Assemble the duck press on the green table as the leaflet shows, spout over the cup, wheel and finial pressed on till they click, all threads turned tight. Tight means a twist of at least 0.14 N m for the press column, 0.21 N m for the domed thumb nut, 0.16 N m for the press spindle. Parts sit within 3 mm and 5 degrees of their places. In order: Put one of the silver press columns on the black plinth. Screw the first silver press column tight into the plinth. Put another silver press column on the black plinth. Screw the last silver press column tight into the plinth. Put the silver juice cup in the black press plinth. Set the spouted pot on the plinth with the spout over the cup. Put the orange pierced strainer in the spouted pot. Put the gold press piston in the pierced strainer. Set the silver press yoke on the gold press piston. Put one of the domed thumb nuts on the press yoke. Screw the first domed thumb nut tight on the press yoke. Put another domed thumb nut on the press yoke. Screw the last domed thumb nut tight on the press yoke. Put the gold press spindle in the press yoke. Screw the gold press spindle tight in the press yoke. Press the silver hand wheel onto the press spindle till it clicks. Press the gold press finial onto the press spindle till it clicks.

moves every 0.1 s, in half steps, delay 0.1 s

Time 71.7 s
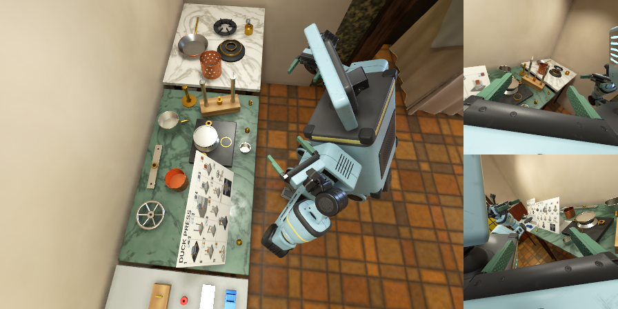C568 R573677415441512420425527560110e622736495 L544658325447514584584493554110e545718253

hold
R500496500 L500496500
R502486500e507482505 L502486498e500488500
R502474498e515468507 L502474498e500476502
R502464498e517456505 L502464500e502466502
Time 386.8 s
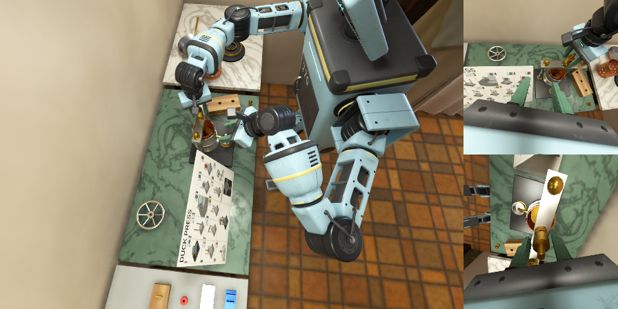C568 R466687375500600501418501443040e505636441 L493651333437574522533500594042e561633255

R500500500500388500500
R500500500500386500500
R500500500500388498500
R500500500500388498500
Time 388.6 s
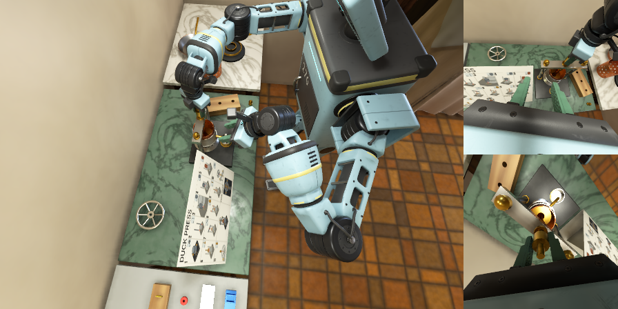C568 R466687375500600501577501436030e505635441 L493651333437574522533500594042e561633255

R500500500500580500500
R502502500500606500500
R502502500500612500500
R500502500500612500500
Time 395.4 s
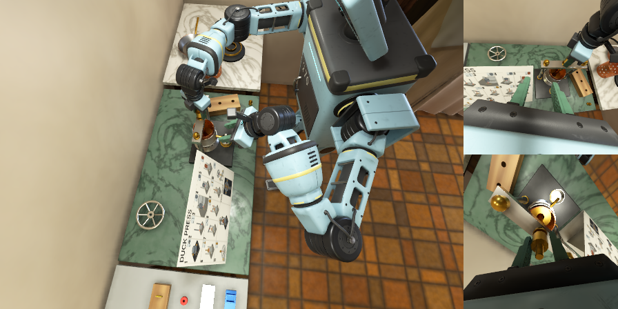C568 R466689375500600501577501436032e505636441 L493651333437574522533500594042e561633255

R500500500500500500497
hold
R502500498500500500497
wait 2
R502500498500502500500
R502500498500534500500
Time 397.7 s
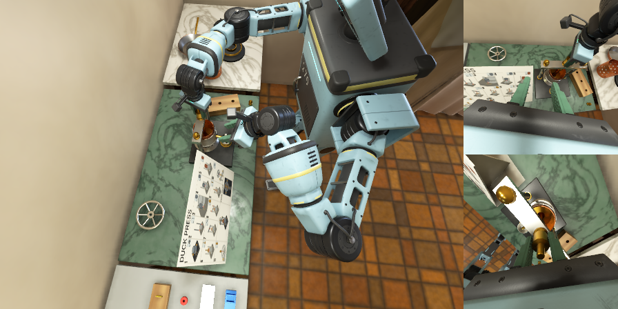C568 R466690376500600501424500566029e505639441 L493651333437574522533500594042e561633255

R500502498500614500500
R500502498502614500500
R500502498502612500500
R500502498500612500500
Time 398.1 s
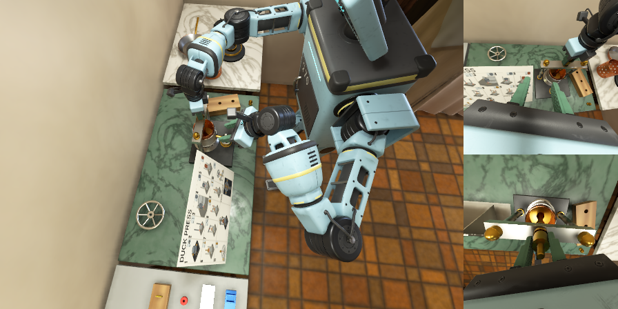C568 R466690376500600501490499599030e505639441 L493651333437574522533500594042e561633255

R500502498500614500500
R500502498502612500500
R500502498502612500500
R502502498502612500500
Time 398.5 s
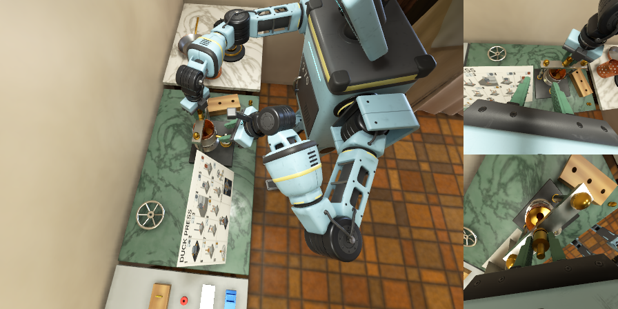C568 R466690375500600501568499573029e505640441 L493651333437574522533500594042e561633255

R502502500500612500500
R500502500500612500500
R500502498502592500500
R502500498502546500500
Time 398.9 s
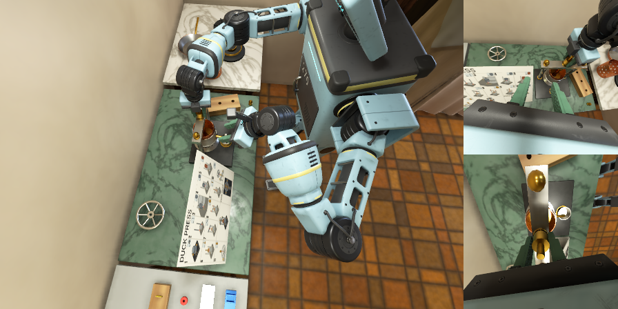C568 R466691375500600501599500488029e505641441 L493651333437574522533500594042e561633255

R502500498500512500500
hold
hold
R502500498500500500511
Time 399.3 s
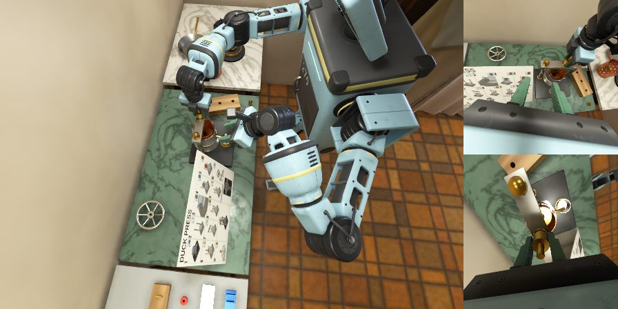C568 R466691375500600501597500476029e505641441 L493651333437574522533500594042e561633255

hold
R500500500
hold
R498500502500476500500
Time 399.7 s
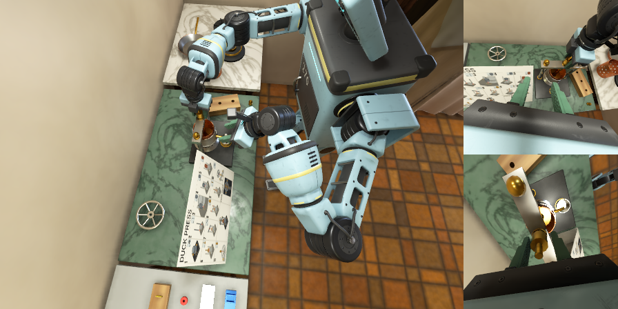C568 R467691375500600501597500476040e505641441 L494651332437574522533500594042e561633255

R500500502500430500500
R500500500500398500500
R500500500500386498500
R500500500500382498500
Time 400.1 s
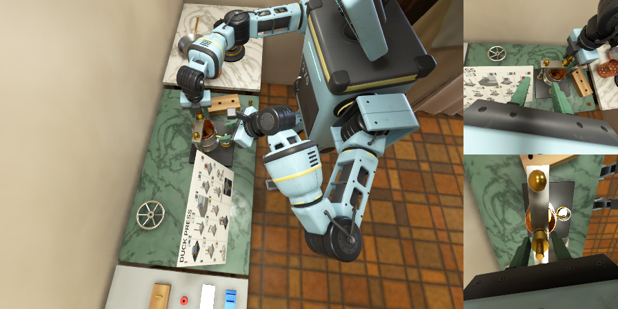C568 R466691375500600501595500531040e505640441 L493651333437574522533500594042e561633255

R500500500500384500500
R500500500498384500500
R500500500498384500500
R500500500500384500500
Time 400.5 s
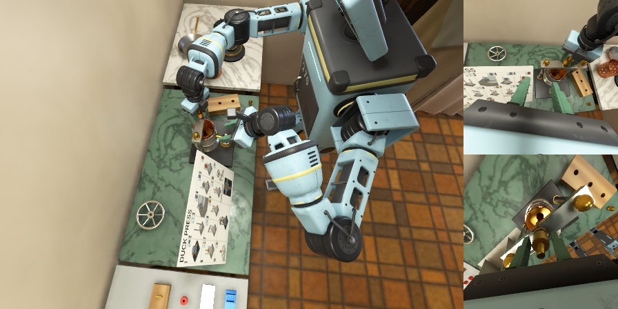C568 R466691375500600501536499593040e505639441 L493651333437574522533500594042e561633255

R500500500500384500500
R500500500500382500500
R500500500500382500500
R500500500500384500500
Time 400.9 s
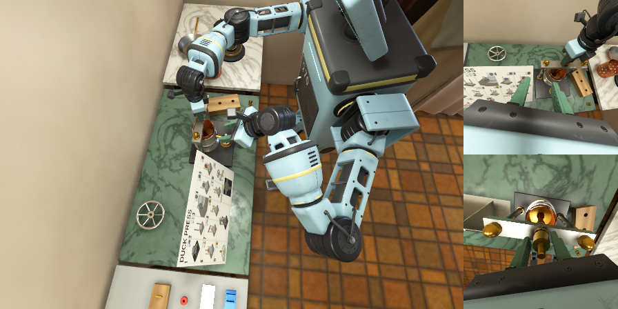C568 R466691375500600501461499592040e505639441 L493651333437574522533500594042e561633255

R500500500500384500500
R500500500500384500500
R500500500500384498500
R500500500500384498500
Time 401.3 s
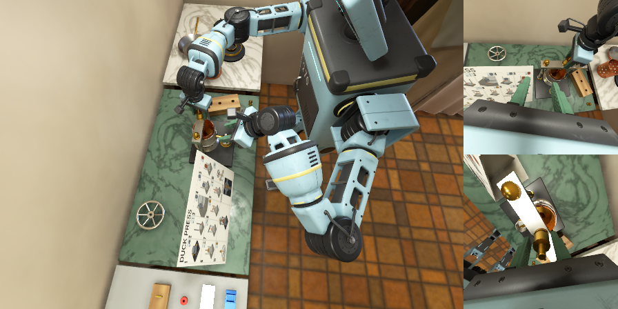C568 R466691375500600501402500517040e505638441 L493651333437574522533500594042e561633255

R500500500498384500500
R500500500498384500500
R500500500500384500500
R500500500500382500500
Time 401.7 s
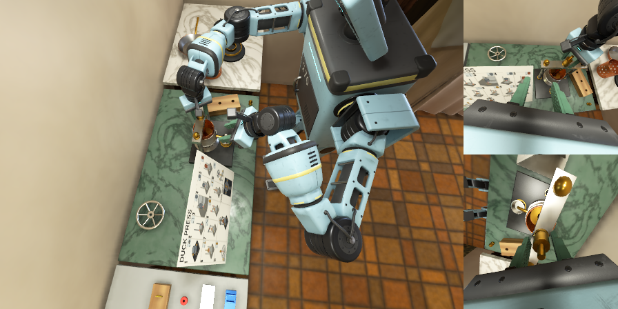C568 R466691375500600501424500435040e505638442 L493651333437574522533500594042e561633255

R500500500500382500500
R500500500500406500497
R500500500500452498500
R500500500500488498497
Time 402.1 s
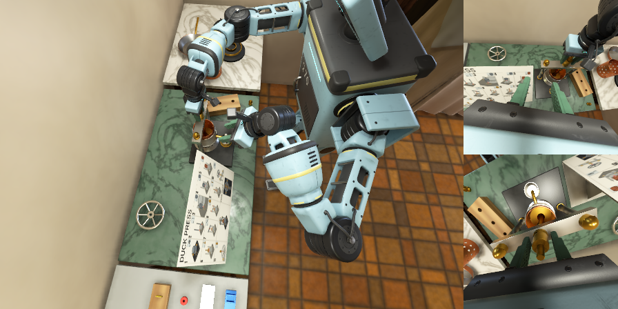C568 R466691375500600501489501401037e505637442 L493651333437574522533500594042e561633255

R500500500500500500500
R500500500500500500497
hold
R500500500500500500497
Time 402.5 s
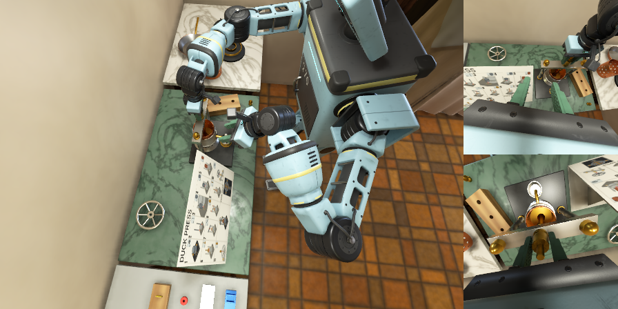C568 R466691375501600501491501400032e505637441 L493651333437574522533500594042e561633255

hold
R500500498500502500497
hold
R500500498500522500500
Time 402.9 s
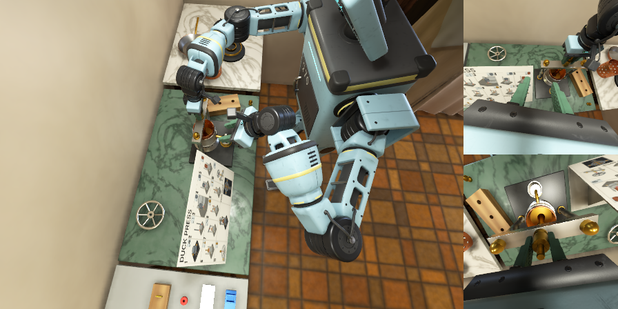C568 R466691375500600501490501400030e505637441 L493651333437574522533500594042e561633255

R500502498500568500500
R500502498500602500500
R500502500502614500500
R500502500502616500500
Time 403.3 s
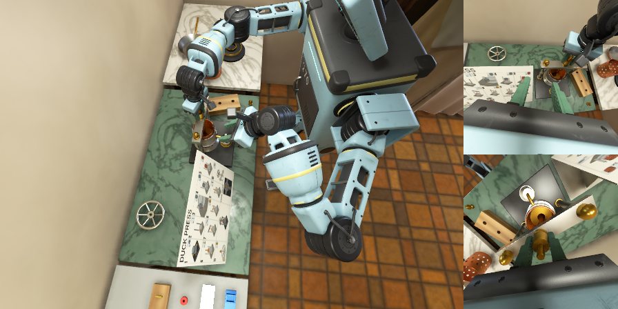C568 R466691375500600501439501420030e505637441 L493651333437574522533500594042e561633255

R500502500502618500500
R500502500500618500500
R502502500500616500500
R502502500502616500500
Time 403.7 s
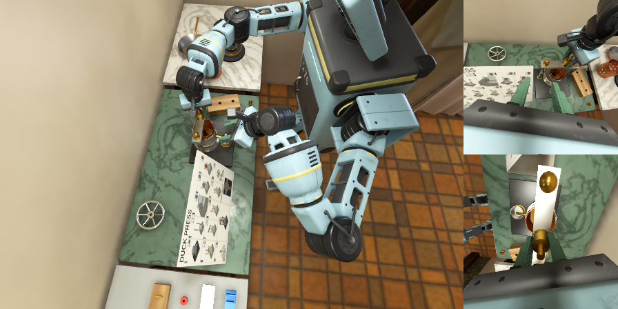C568 R466691375500600500400500497030e505638442 L493651333437574522533500594042e561633255

R502502500502616500500e500510498
R502502500500616500500
R502502500500616500500
R502502500500616500500
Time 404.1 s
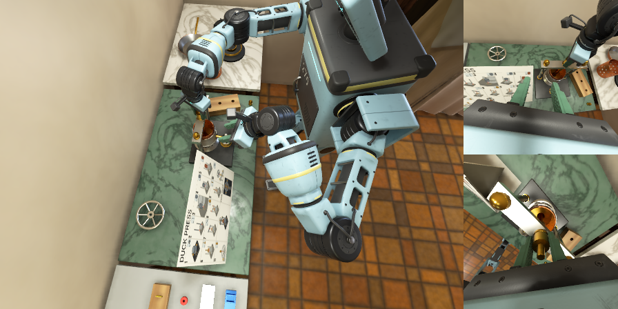C568 R466691375500600501426500567030e505639441 L493651333437574522533500594042e561633255

R502502500500616500500
R502502498500616500500
R502502498500618500500
R500500500500474500500
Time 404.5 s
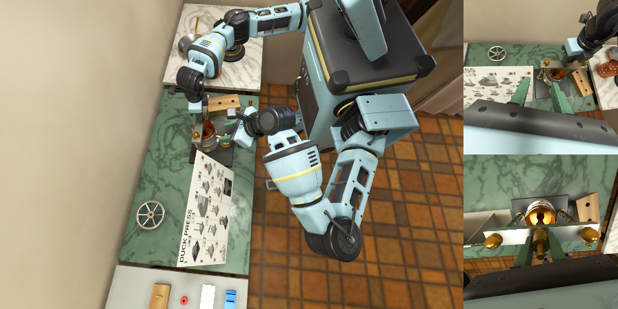C568 R466692376500600501505499600029e505640442 L493651333437574522533500594042e561633255

hold
R498500500500448500500
hold
hold
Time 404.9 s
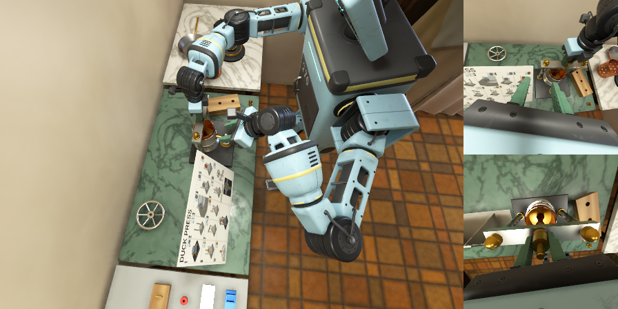C568 R466692376500600501494499600030e505640442 L494651333437574522533500594042e561633255

R500500500500504500494
R500500500500508500500
R500500500500512500500
R500500500500512500500
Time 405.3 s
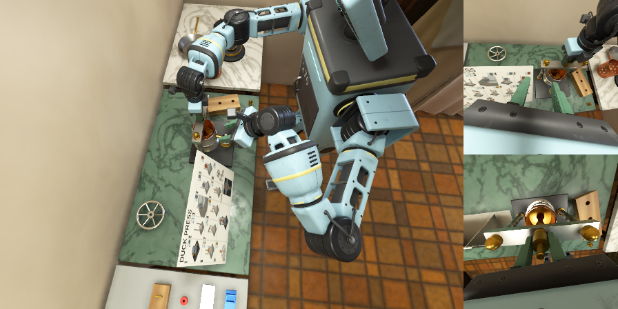C568 R466692376500600501498499600029e505640442 L493651333437574522533500594042e561633255

R500500500500508500500
hold
hold
R500500500500506500500
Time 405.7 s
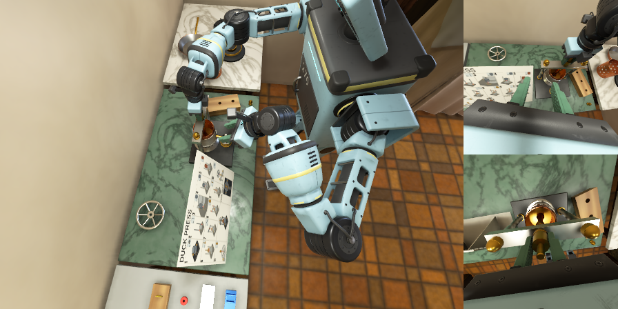C568 R466692376500600501502499600029e505640442 L493651333437574522533500594042e561633255

R500500500500508500500
R500500500500506500500
R500500500500504500500
hold
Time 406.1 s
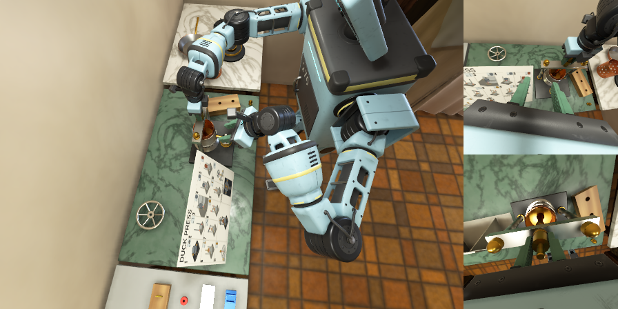C568 R466692376500600501505499600029e505640442 L493651333437574522533500594042e561633255

hold
R498500500500508500500
R498500500500516500500
R500500500500520500500
R500500500500518500500
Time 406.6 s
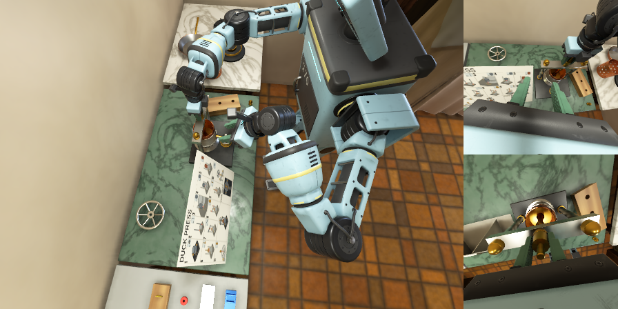C568 R466692375500600501512499599029e505640442 L494651333437574522533500594042e561633255

R500498500500518500500
R500498500500518500500
R500498500500512500500
hold
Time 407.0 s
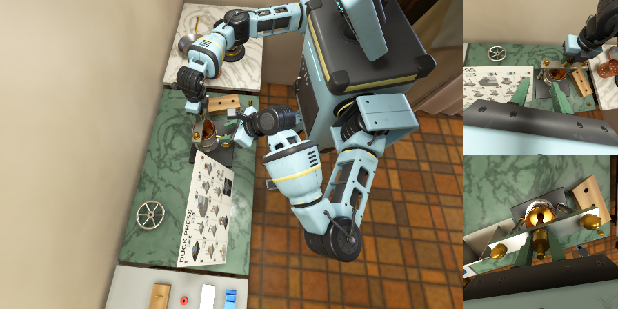C568 R466692376500600501523499597029e505640442 L493651333437574522533500594042e561633255

hold
hold
hold
hold
R500496500
hold
hold
R500496500500502500515
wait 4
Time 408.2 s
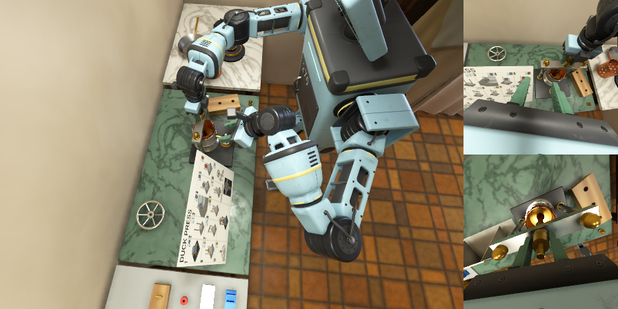C568 R466691375500600500524500597041e505640442 L493651333437574522533500594042e561633255

hold
R502496500
R502484498
R502468498
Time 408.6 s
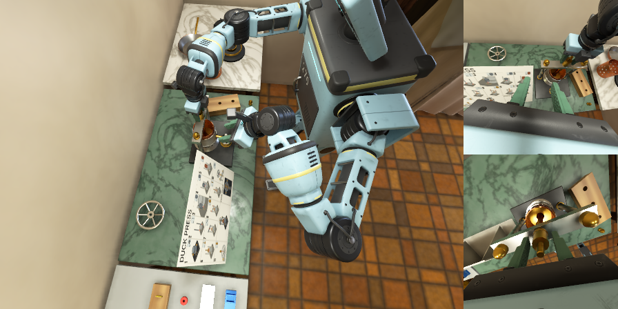C568 R466690375500600501525499597044e505640442 L493651333437574522533500594042e561633255

R500452498500498500500
R501440504
R502438509500498502500
R504446529502492509500
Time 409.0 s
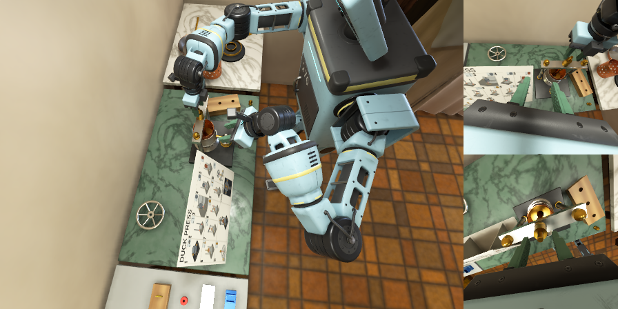C568 R467678376499600500524500597044e505633442 L493651332437574522533500594042e561633255

R508464559504484521500
R512478580504476529503
R514482591503472535500
R515482593502470537500
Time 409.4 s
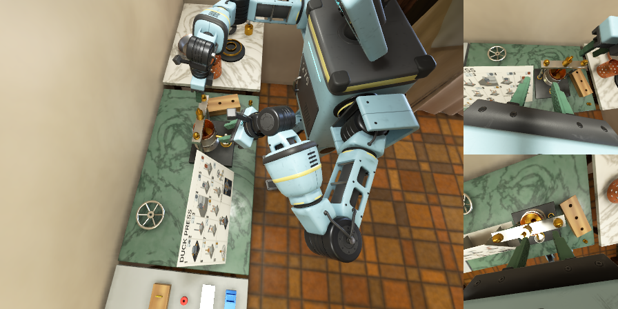C568 R469672389482598502510500599047e504630457 L493651333437574522533500594042e561633255

R517482593501470537500
R516480591499470536500
R516480591497468536500
R516480589495470536503
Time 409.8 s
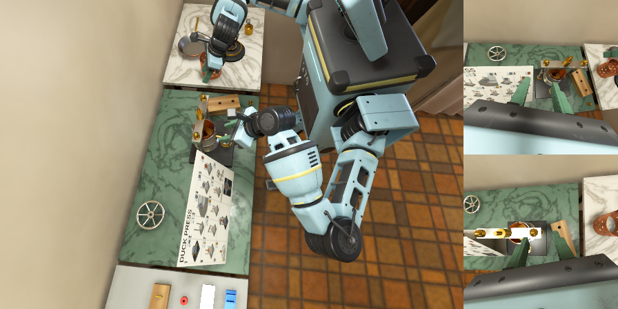C568 R472667409455589494487500599047e509629484 L493651332437574522533500594042e561633255

R516482579492472531500
R513486564493476525500
R509490545494484517500
R505494524496492511500
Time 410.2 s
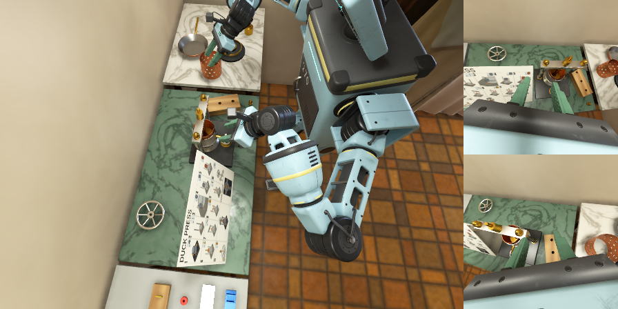C568 R476664426438576478467500594050e527633512 L494651333437574522533500594042e561633255

R502498509
hold
hold
hold
hold
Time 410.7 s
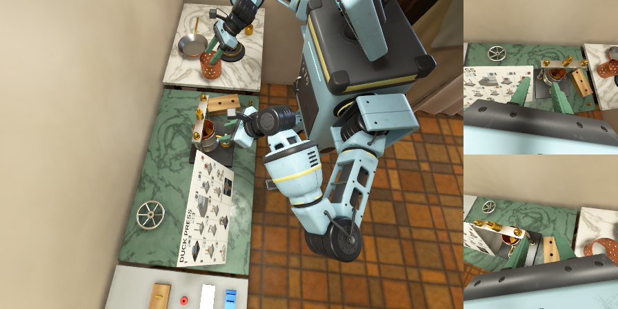C568 R476663427437574477466500594050e529633514 L493651333437574522533500594042e561633255

hold
R500502500
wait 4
B499501499
B498503497
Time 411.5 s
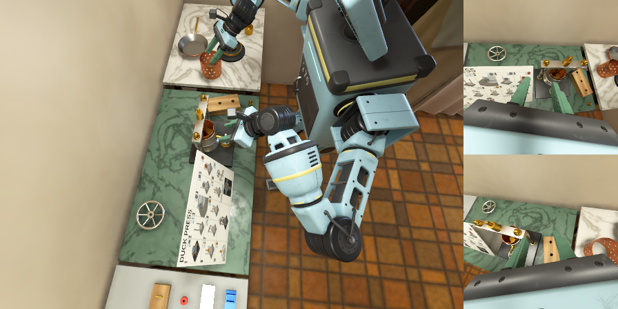C568 R476664428437574477466500594050e529634514 L493651333437574522533500594042e561633255

B497505495
B496506494
B495508492
B494510490
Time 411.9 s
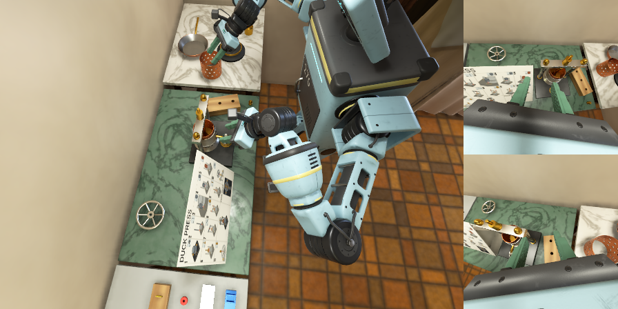C568 R479664427437574478468500595050e533634513 L494651332437574523535500594042e560633253

B493512489
B492514487
B491515485
B490516484
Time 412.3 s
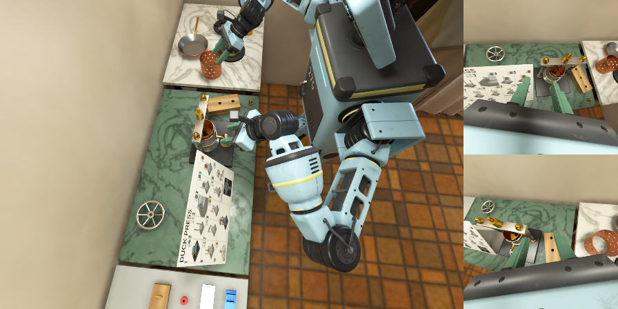C568 R484664426436574480471500596050e539634511 L496651331438574525538500593042e559633250

B489518482
B488520481
B487522479
B486523478
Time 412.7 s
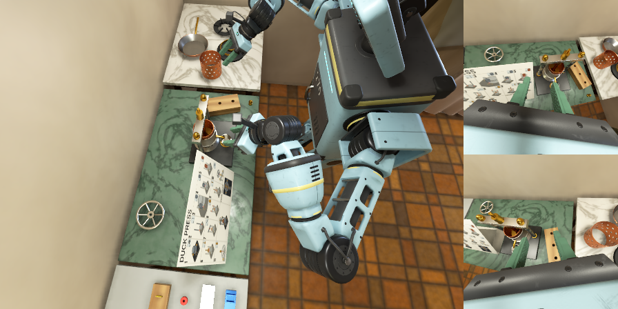C568 R491664425435574484476500597050e551634506 L498651329440574529543500590042e557633245

B485525476
B485526475
B484527474
B483528472
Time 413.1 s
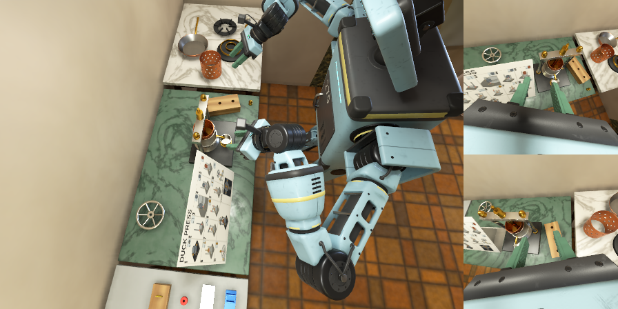C568 R503664422434574489485500599050e571634497 L501651325442574534550500586042e553633236

B482530471
B482531470
B481533469
B481534467
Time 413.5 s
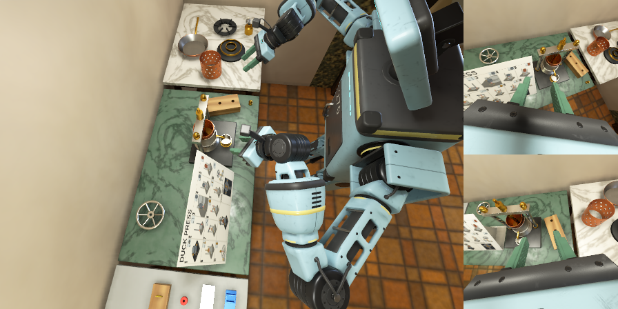C568 R513664418433574495492500600050e585634489 L504651322445574538557500582042e549633230

B480535466
B479535466
B479536465
B478537464
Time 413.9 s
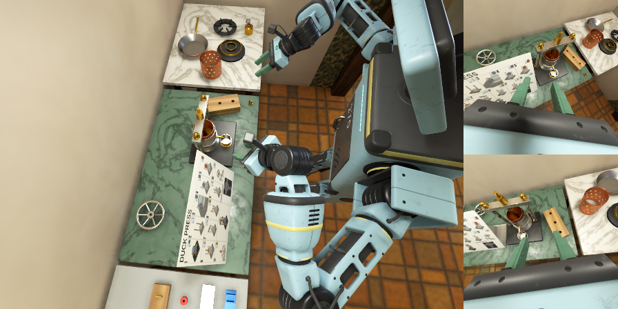C568 R528664411433574503504500600050e609634471 L508651316450574544566500575042e540633219

B478538463
B478539463
B477540462
B477540462
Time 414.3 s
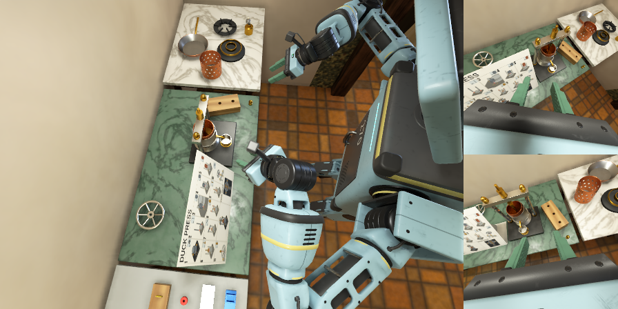C568 R540664403433574509514500599050e624634457 L510651311455574549574500568042e534633212

B477540462
B477541461
B476541460
B476541460
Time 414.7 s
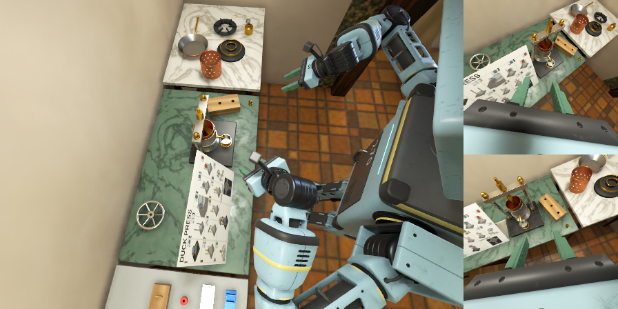C568 R554664391435574518527500596050e648634431 L513651304462574555582500557042e522633202

B476541460
B476542460
B476542460
B476541461
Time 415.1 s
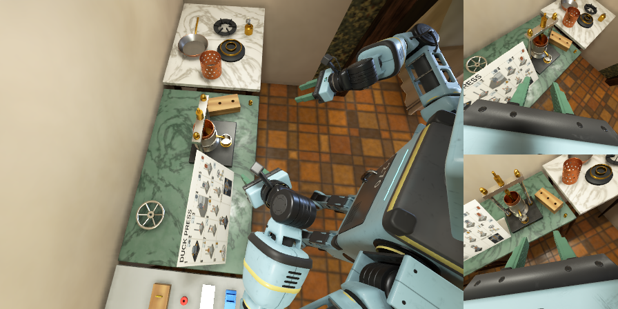C568 R566664379438574526539500592050e664634407 L514651298469574559588500547042e511633195

B476541460
B477541460
B477541461
B477540462
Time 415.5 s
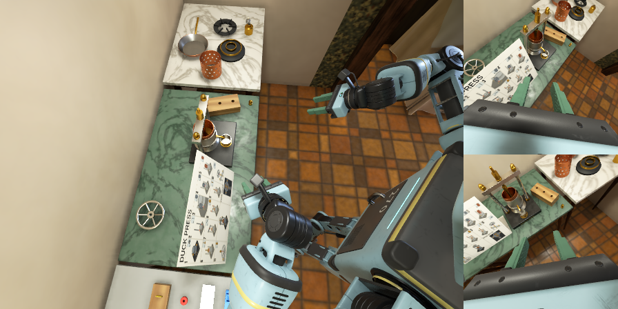C568 R575664367441574532549500587050e674634388 L515651292475574562593500537042e502633191

B477539462
B477539462
B478538463
B478538464
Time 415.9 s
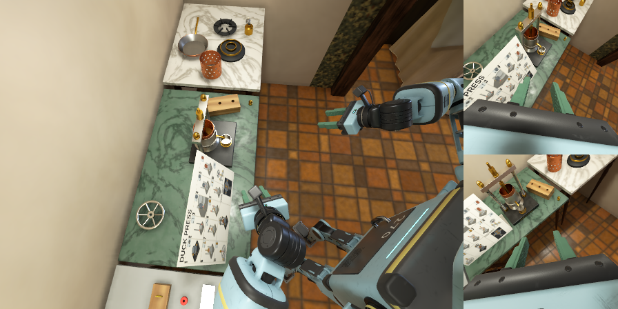C568 R584664353445574539558500581050e684634362 L515651285483574565597500526042e490633186

R499500501 B479537465
B479536465
B480535466
B480534467
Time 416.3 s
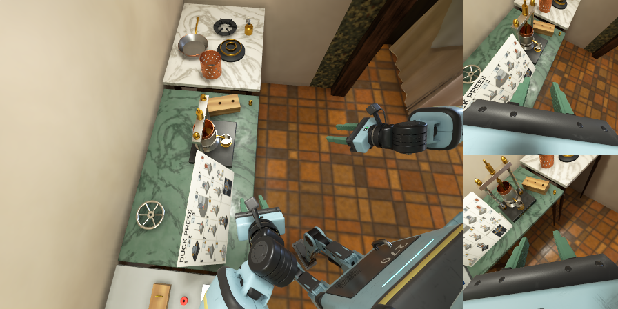C568 R590663339450574545567500574050e690634337 L514651279490574566599500515042e479633184

B481533468
B481532469
B482530471
B482529472
